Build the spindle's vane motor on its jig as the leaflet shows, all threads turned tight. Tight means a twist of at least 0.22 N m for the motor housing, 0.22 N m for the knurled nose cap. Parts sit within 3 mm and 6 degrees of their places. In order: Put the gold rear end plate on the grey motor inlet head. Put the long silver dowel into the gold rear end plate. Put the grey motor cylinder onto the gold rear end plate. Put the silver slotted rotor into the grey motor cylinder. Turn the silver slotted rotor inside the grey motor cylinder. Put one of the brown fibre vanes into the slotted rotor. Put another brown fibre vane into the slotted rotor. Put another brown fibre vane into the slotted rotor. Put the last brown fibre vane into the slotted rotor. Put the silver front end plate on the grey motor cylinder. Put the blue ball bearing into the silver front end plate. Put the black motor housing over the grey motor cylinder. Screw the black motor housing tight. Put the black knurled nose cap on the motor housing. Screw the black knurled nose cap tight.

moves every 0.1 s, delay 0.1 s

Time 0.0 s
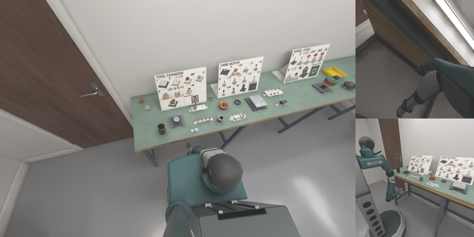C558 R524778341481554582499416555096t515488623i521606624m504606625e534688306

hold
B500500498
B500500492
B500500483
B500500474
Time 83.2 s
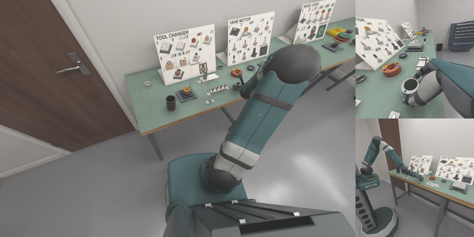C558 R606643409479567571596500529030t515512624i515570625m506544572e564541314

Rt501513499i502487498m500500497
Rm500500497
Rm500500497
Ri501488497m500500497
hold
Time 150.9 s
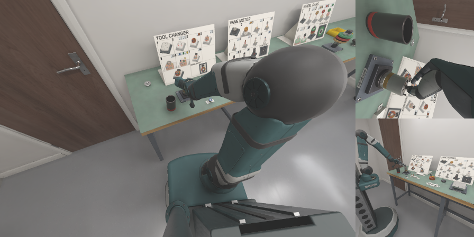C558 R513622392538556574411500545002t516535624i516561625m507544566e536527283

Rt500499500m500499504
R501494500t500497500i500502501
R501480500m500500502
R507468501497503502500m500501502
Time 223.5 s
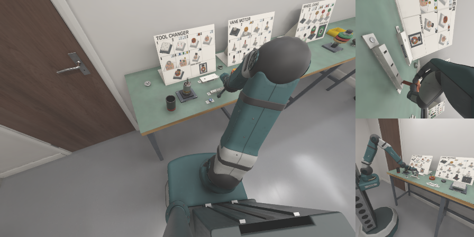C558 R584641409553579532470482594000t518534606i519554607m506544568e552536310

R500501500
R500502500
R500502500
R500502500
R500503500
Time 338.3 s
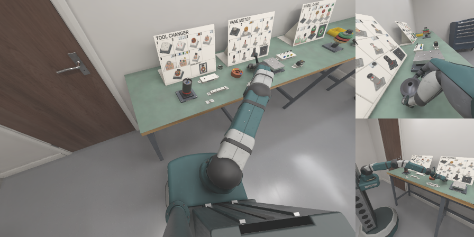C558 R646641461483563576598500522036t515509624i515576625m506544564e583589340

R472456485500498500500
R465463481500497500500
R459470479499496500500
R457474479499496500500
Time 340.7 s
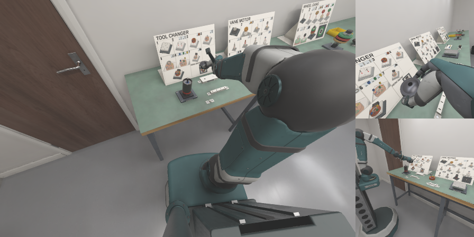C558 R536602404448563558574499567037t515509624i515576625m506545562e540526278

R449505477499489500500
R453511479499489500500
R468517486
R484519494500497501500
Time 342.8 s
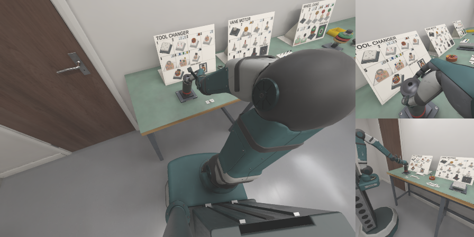C558 R517616395440563550564500577037t515508624i515576625m506545562e539526281

R501503500
hold
R500501500
R500502500
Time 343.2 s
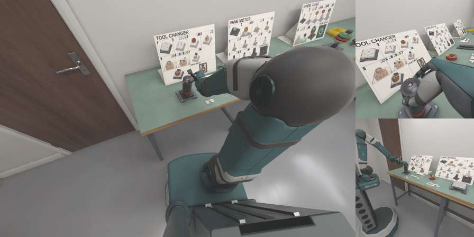C558 R517618395440563550564500577037t513509624i515576625m506545562e538526282

R500503500
R500503500
hold
hold
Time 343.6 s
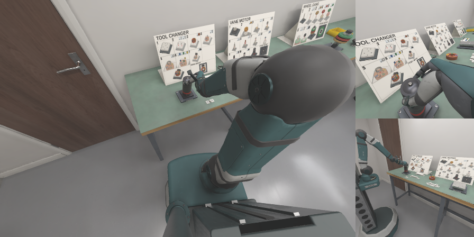C558 R517619395440563550564500577037t514508624i515576625m506545562e538526283

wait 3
R501501500t501507500i501493499
Rt500499500i500499500
Rt500498500i500502500
Rt500496500i500504500
Rt500491500i500514500m500499503
Rt500486500i500519500m500499506
Rt501493500i500514500m500500507
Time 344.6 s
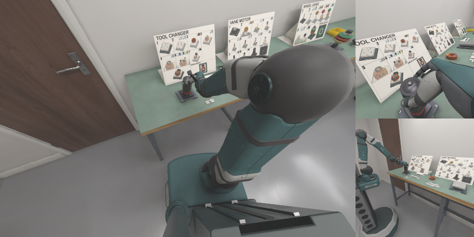C558 R517619395440563550564500577050t514501625i515587626m506544564e538527284

Rt501500500m500500506
R500495500m500500505
R500487500i500499500m500499504
R500481500
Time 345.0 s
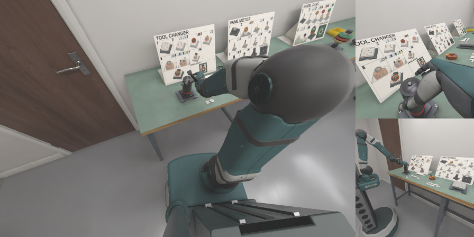C558 R517618395440563550564500577058t515497625i515597626m506544572e539526282

R500479500
R500484500m500500501
R500491500
hold
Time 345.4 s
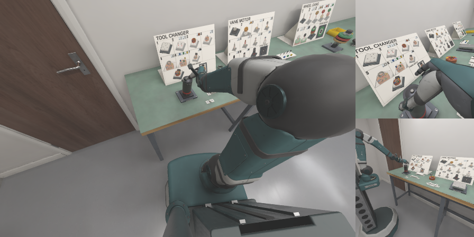C558 R517611395440563550564500577057t515498625i515596626m506543574e539526277

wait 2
Ri501501500m500500501
Rt500498500i503503500m500501512
Rt500494499i505507499m499511531
Rt500492499i507508499m499540546
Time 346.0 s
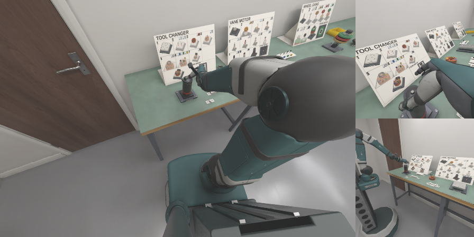C558 R517610395440563550564500577059t515496625i517598626m506543583e539526277

Rt500493499i506507499m501559536
Rm501544516
Rm501525502
Rt500499500m501510500
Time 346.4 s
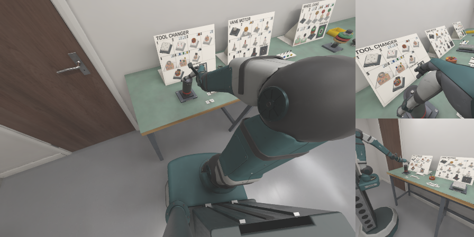C558 R517610395440563550564500577096t515488623i524605625m506596626e539526277

hold
R500501500498499498500t500504501i500497500m500501499
R499502502490495491500t500507502i500499500m500499500
R498502503483490484500t500505501i500497500m500496499
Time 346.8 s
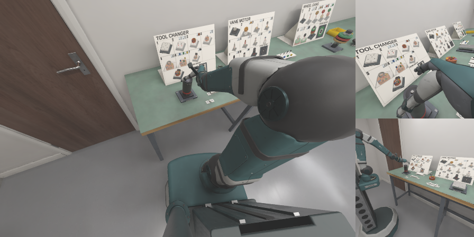C558 R517611395441566547563500578096t515490623i524601626m506605625e539526277

R497502504479487482500t500502501i500503499m500499500
R497503504478485482500t500505501i500502499m500498500
R497504504478484484500t500500501i500505498m500499500
R497505504479483485500t500504501i500503499m500496500
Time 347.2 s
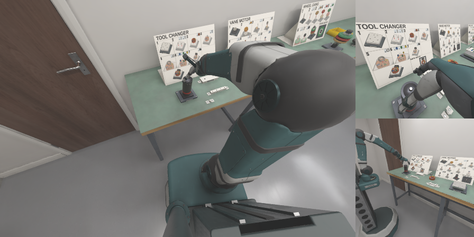C558 R516613396455588514548511587090t515495625i523598627m506603625e538527284

R497506504479481486500t500506502i500501500m500495501
R497506504478480488500t500498499i501502499m500499500
R497507504478480489500t500498500i501504499m500499500
R497508504479481491500t500495499i501502499m500502500
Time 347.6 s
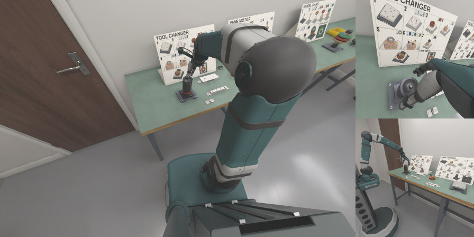C558 R516615396474593475528532591086t515497625i523597627m506599626e536531300

R497509503480481493500t500501500i500504499m500499500
R497510503481483495500t500506501i500501500m500497500
R497513502485487497500t500509501i500498500m500495500
R498517501490491498500t500500499i500497500m500495500
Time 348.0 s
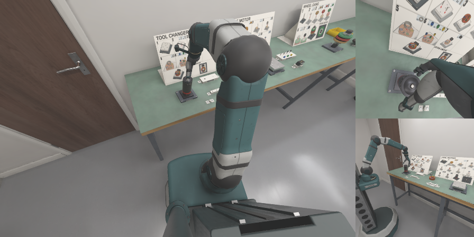C558 R516618396491585448510553584087t515498625i524601626m506598625e534537313

R499518500495495499500t500498498i500498499m500495500
R500516500t500498499i500498500m500495500
R500510500t500502500i500497500m500495500
Rt501500500i500496500m500495500
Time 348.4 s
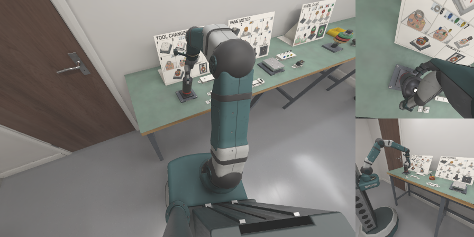C558 R515625396497579439504561579081t515499624i524597626m506592625e532542320

Rt500501500m500501500
Ri500497500m500501500
Ri500497500
R501500500501513500500i500497500
R504500499500536500500i500497500
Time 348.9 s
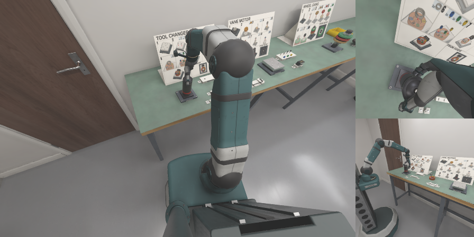C558 R515626396493580440509560579080t514496624i524591626m506591625e533542319

R506500498500554500500i500497500
R506500497500561500500t501504501i500501500m500498500
R505500495500561500500t501509501i500499500m500497500
R504500495500561500500t501513501i499496500m500495499
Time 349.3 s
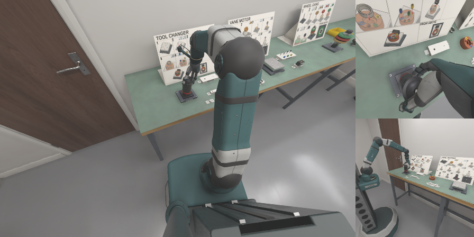C558 R516626396451580465564560547078t514498624i524591626m506591625e535538314

R502501494500561500500i499495500
R501501494500561500500t503511501m500495500
R500501493499561500500
R498501494499561500500
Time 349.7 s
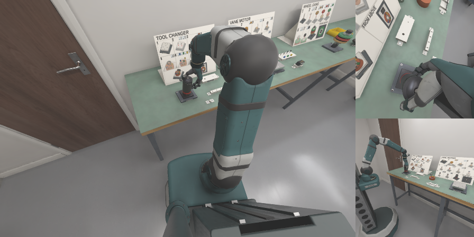C558 R516626395440580509579560490076t514499624i524590625m507591625e535535308

R497501494499561500500t501505501i499498500m500497500
R495501495499562500500t499500500i499500500m500499500
R495501496499549500500t499498500i500502500m500502500
R498501499500525500500t500496500i500504500m500505500
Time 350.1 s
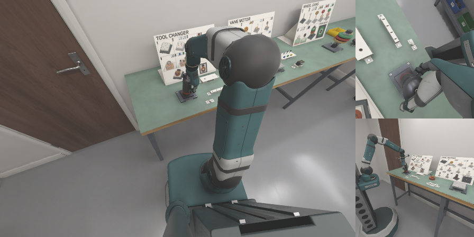C558 R516626394471580553539560430079t512497624i524591625m507591625e533533305

Rt502494500i500510500m500510500
R501500500t502494500m500507500
Rt502499500i500504500
R501500501500487500500t501502501
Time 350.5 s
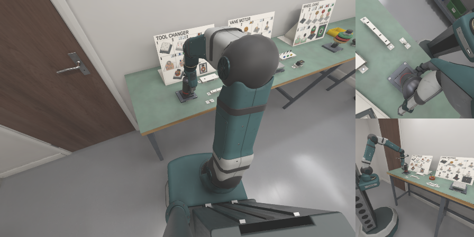C558 R516626394474580554534560428095t514490624i524601625m507600625e533533305

R503500503500465500500
R504500504500449500500
R504500505500443500500t500501500
R503500505500442500500t500501500
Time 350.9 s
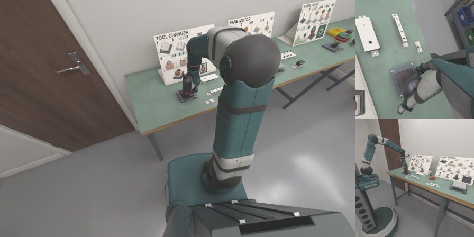C558 R516626395450580534566560455092t515492624i524600625m507600625e534533305

R501500506500442500500t500501500
R500499506500443500500
R499500506500443500500
R498500505501442500500
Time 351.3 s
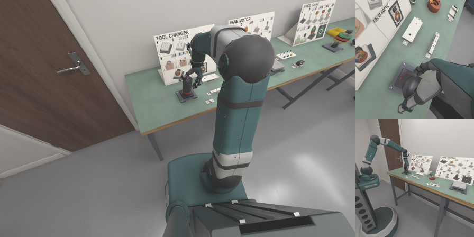C558 R516626395443580480575560526091t515493624i524600625m507600625e535537312

R496500505501442500500
R495500504500443500500
R495500503500443500500
R495500502500443500500m499500500
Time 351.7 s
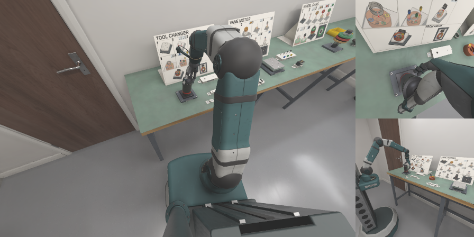C558 R516626396471580447539560570091t515493624i524600625m507600625e534540317

R494500500500442500500
R494500500500442500500
R494500498500442500500
R495500497500443500500
